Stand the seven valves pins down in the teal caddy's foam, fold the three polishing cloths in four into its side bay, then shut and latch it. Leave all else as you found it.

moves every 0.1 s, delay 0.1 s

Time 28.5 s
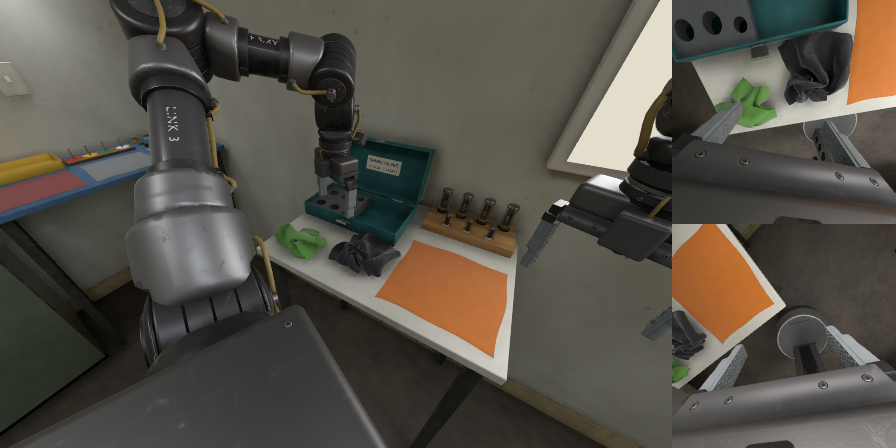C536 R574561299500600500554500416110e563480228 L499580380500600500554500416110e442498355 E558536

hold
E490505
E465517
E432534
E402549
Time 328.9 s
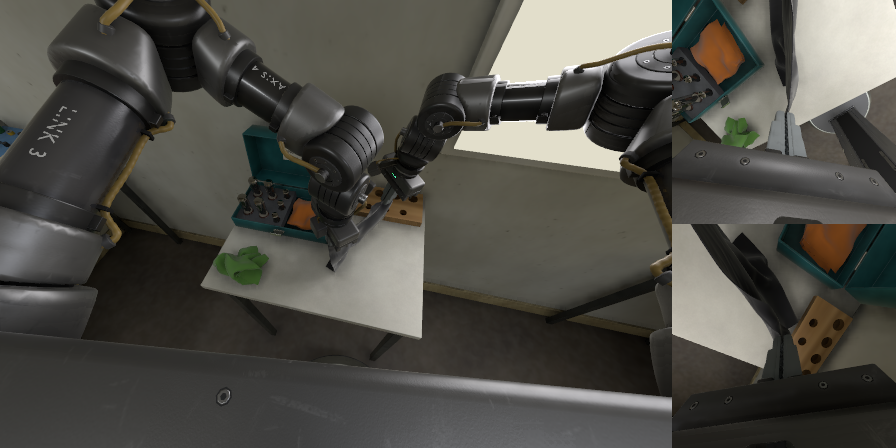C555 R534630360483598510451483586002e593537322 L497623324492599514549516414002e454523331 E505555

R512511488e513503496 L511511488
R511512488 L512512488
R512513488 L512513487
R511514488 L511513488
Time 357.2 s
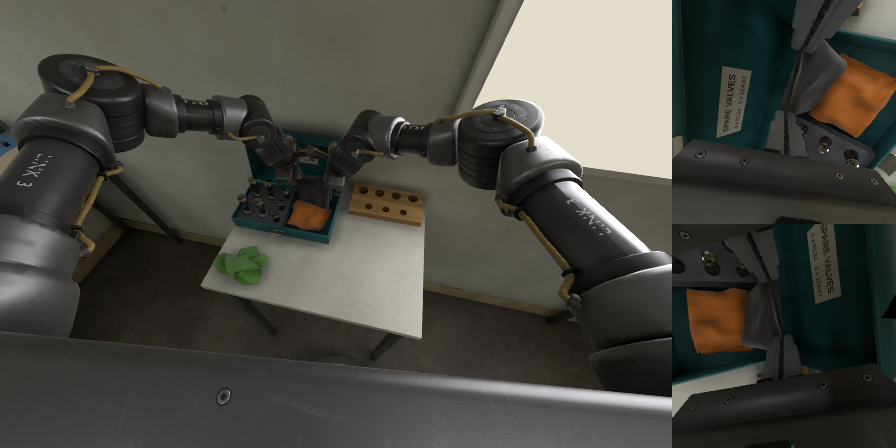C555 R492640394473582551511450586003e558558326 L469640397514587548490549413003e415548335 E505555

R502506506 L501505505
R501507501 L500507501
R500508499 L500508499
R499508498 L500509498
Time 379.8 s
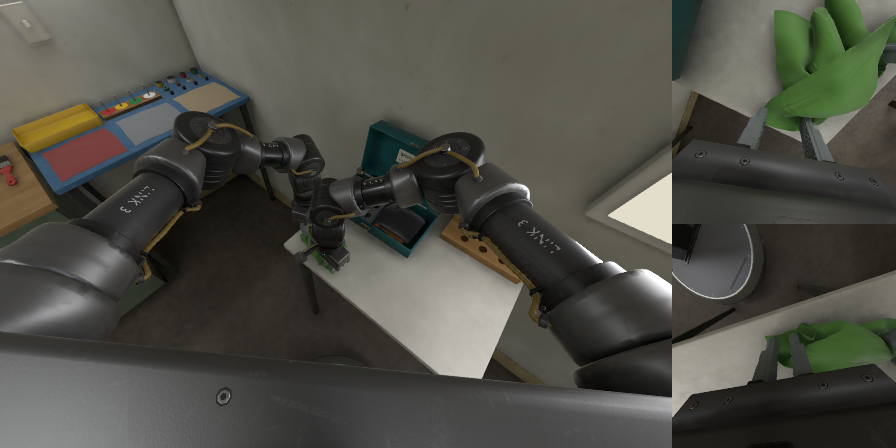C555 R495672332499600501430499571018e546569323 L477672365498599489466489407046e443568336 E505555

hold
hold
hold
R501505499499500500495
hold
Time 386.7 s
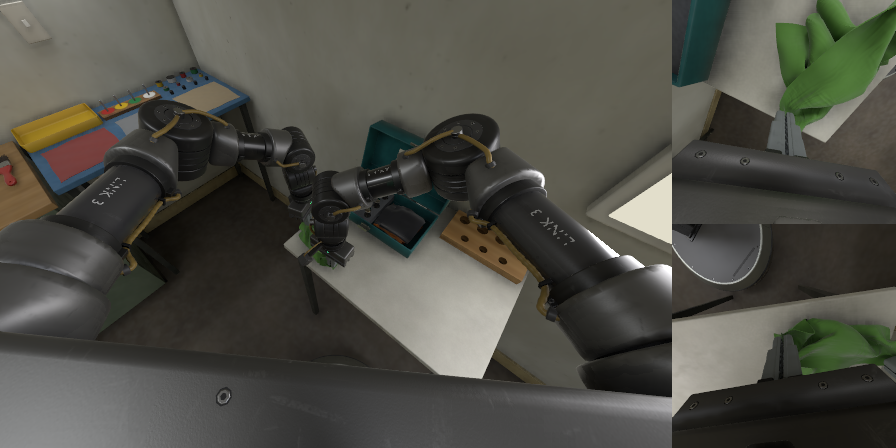C555 R497665330500600502417499556002e548563325 L477665367503600499459500409001e433564336 E505555

R504482499501488499500 L499482501499504499500
R504482498501488499500 L499482500500503499500
R504482498501488499500 L501482500500503499500
R505481498501487499500 L501481500500503500500
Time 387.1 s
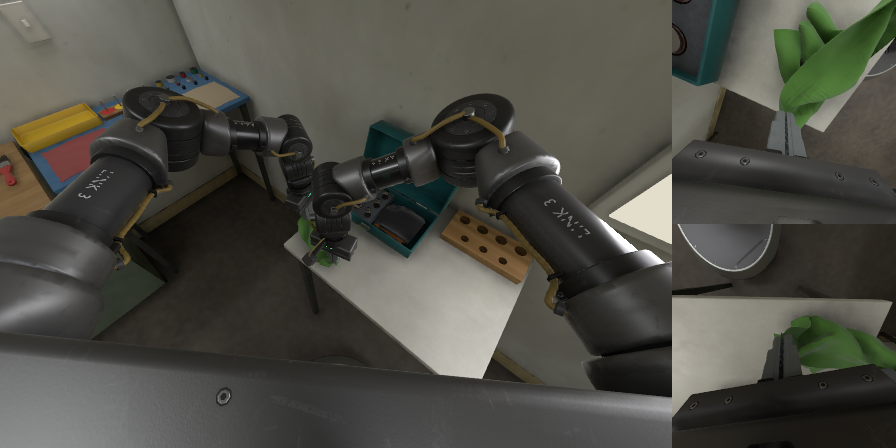C555 R499658330501600504409499542002e549556325 L477658367504600498455500411001e431559337 E505555

R507479499500486500500 L501479500500503500500
R508477499500485500500 L502477500500503500500
R509475499500484500500 L502476500500503500500
R509474498501482500500 L503474499500503500500
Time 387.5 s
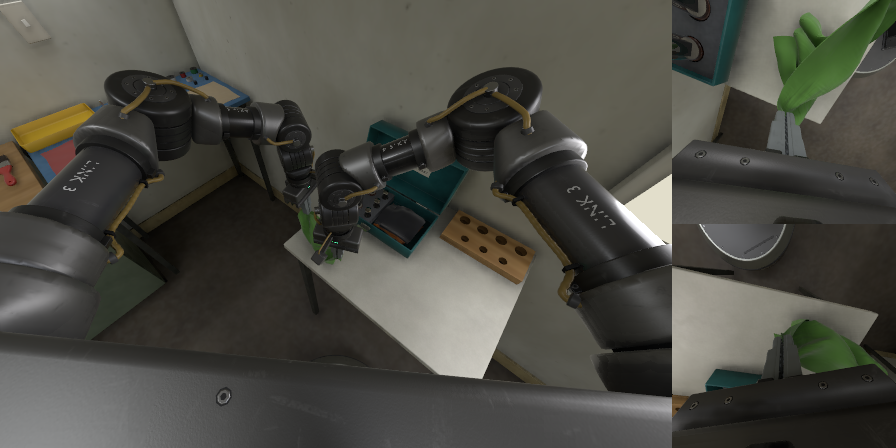C555 R501649329500600505403499523002e552548326 L477650367505600498451500413001e430554337 E505555

R511474498501481500500 L503473498500503500500
R511473498500481500500 L505472499500503500500
R512473498500481500500 L505473499499503500500
R512472498500481500500 L505473498499503500500
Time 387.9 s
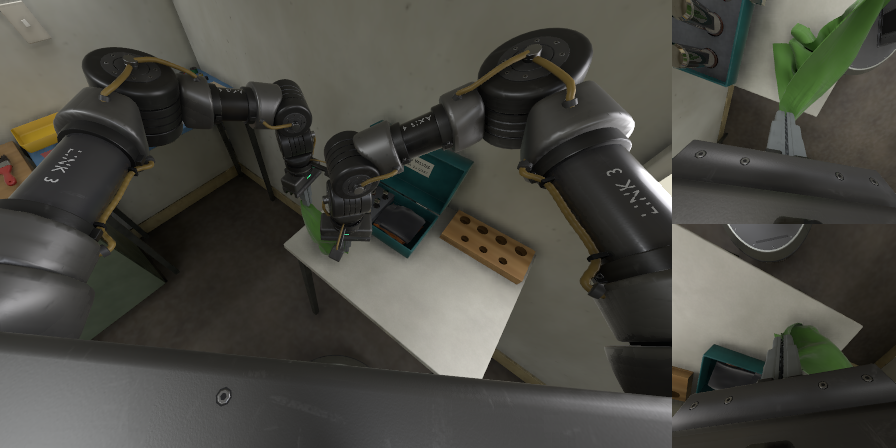C555 R506639329499600506400499498002e557539326 L479639367505600498448500415001e429547337 E505555

R513473498500482500500 L505473498
R513475498500484500500 L505474498500502500500
R513476498500485500500 L506475498
R513476497500486500500e514475493 L507477497500502500500
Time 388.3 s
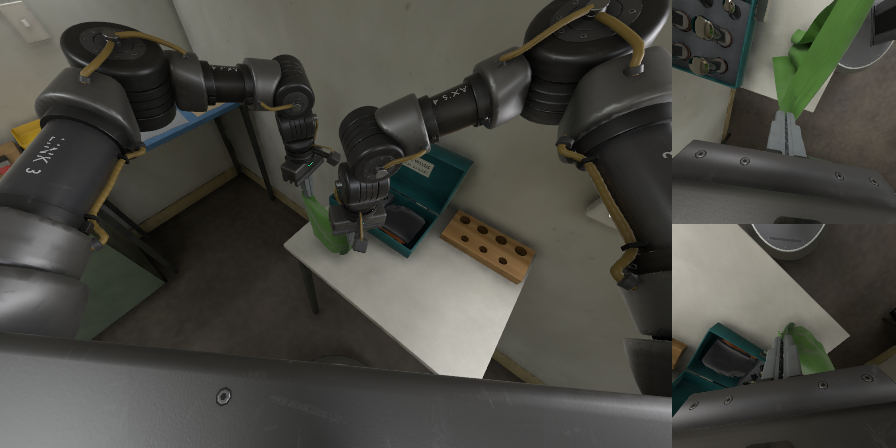C555 R511629328498600506403499475002e564529325 L481629366504600497445500416001e430540336 E505555

R514477497500486500500e515476493 L508477496e506478496
R516477497500487500500 L509477496500501500500e508475496
R518476497500487500500 L510476495500501500500e509477496
R519476497500487500500 L512477494e509481496
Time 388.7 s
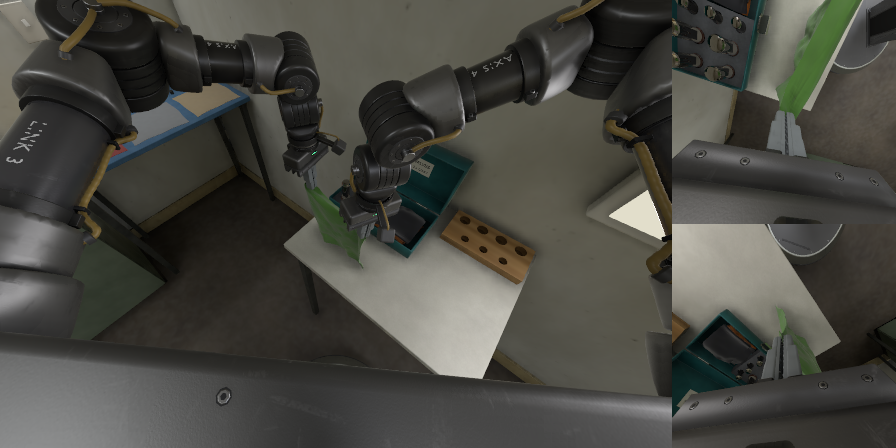C555 R516619327496600505410499457002e571520322 L484619365504600497444500417001e432532335 E505555

R519477496500488499500 L514477494500501500500
R519478496500488499500 L514477493500501500500e511481495
R519478496500488500500 L514477493e512478494
R519479496499489500500 L513479493500501500500e512480494
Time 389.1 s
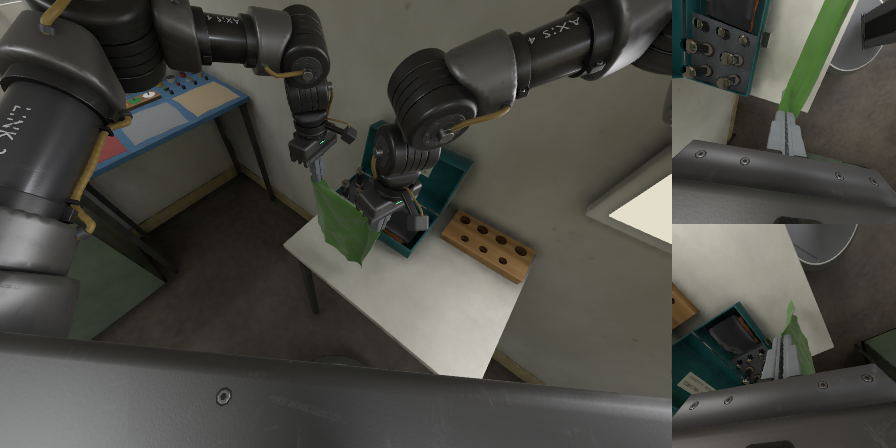C555 R524610326496600505418500443002e579512318 L489610363504600497443500418001e435524333 E505555

R518481496499490500500 L513481493
R516484497500491500500 L512483494
R514485498500492500500 L510485495
R511487498500494499500 L508488496500501500500
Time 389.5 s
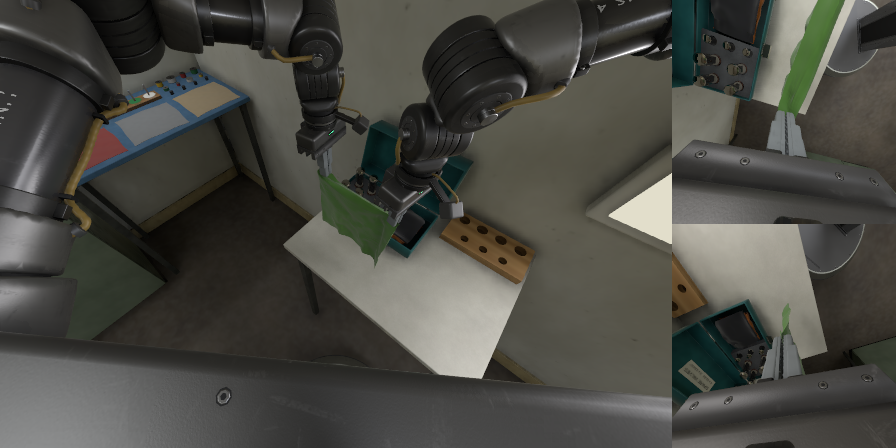C555 R530603325495600504426499432002e587507314 L494603360504600497442500418001e439518332 E505555

R508490498500495499500 L506491497
R505495498 L503494498
R502498499
hold
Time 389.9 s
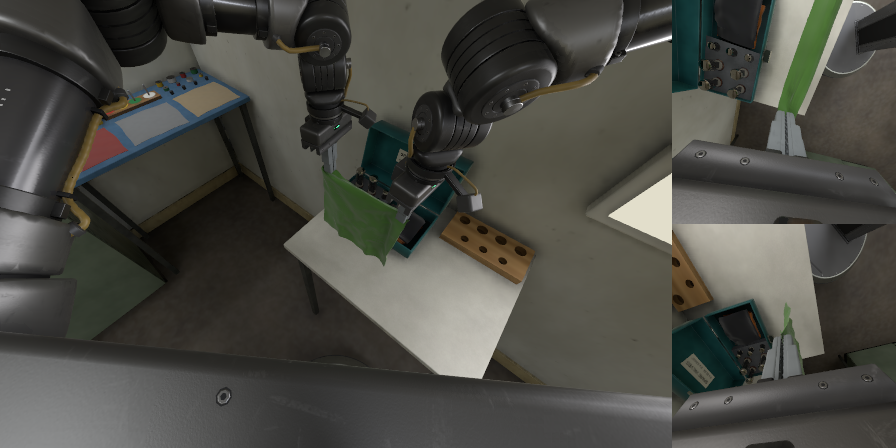C555 R533600324495600504430500428002e591504311 L496600359504600497441500419001e441516331 E505555

hold
R500500500
L500500500
hold
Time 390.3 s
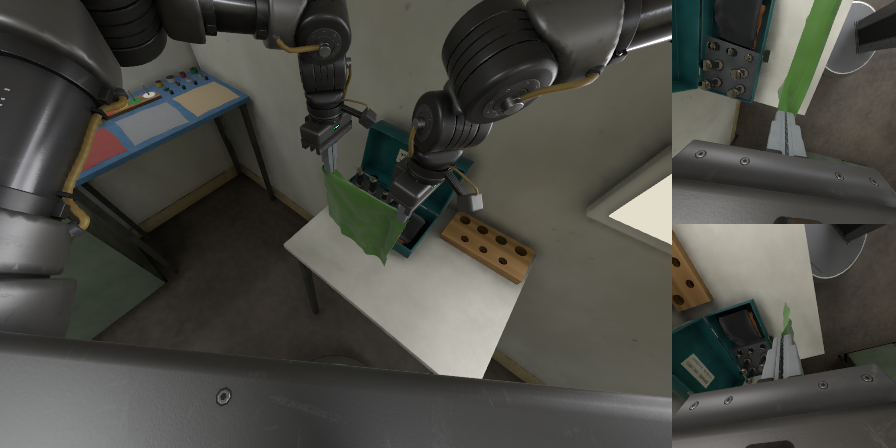C555 R533600324496600504430500428002e591504311 L496600359504600497441500419001e441516330 E505555

hold
hold
hold
hold
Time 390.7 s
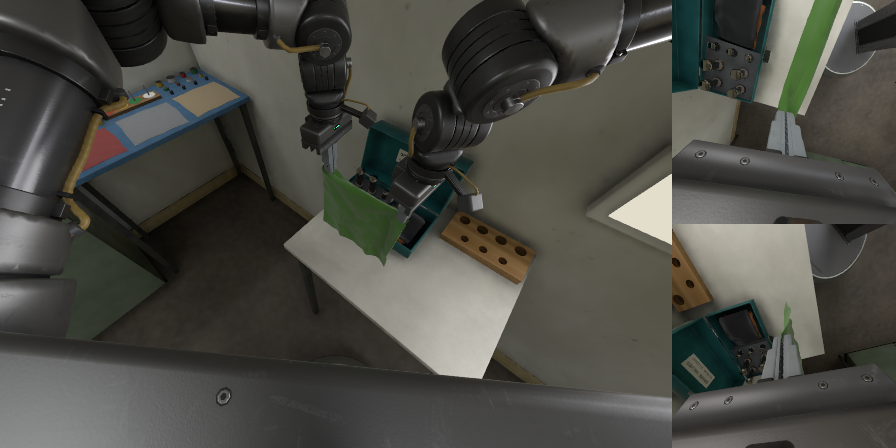C555 R533600324496600504430500428002e591504311 L496600359504600497441500419001e441516330 E505555

hold
hold
hold
hold
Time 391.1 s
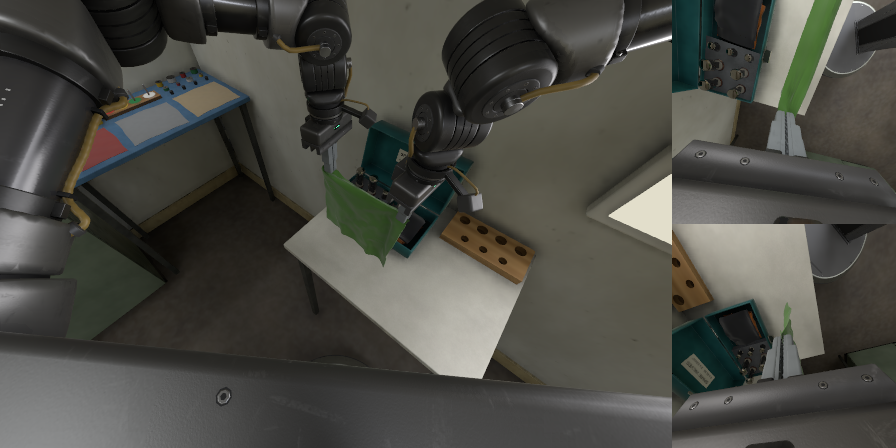C555 R533600324495600504430500428002e591504311 L496600359504600497441500419001e441516331 E505555

hold
hold
hold
hold
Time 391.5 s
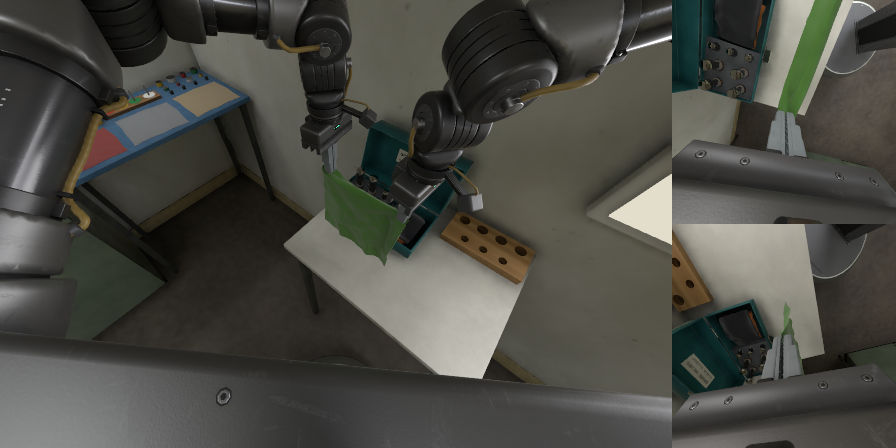C555 R533600324496600504430500428002e591504311 L496600359504600497441500419001e441516331 E505555

hold
hold
hold
B500500498
